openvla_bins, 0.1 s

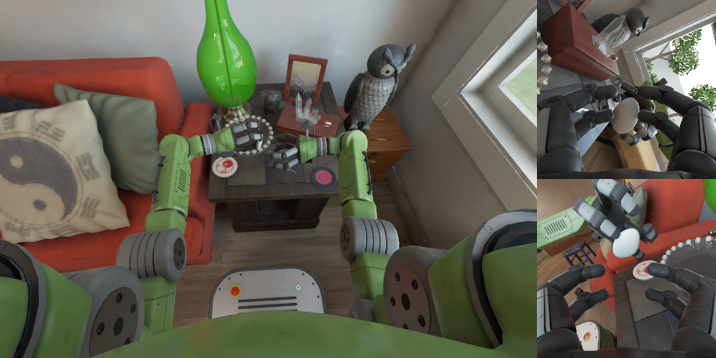R 5 -90 685, -98 6 18, 10 -62 78, 48, tips 18 -32 131, 18 32 131, -18 32 131, -18 -32 131. L -26 -140 669, 93 -23 30, 27 -15 -95, 22, tips 18 20 129, 18 -18 128, -18 -24 130, -18 23 130. Camera 1204, 0 -51 -86

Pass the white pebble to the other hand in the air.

123 127 127 128 133 125 98 128 128 128 128 128 128 128 128 128 128 128 128 128 128 128 128 128 128 45 128 128 128 128 128 128 128 128 128 128 128 128
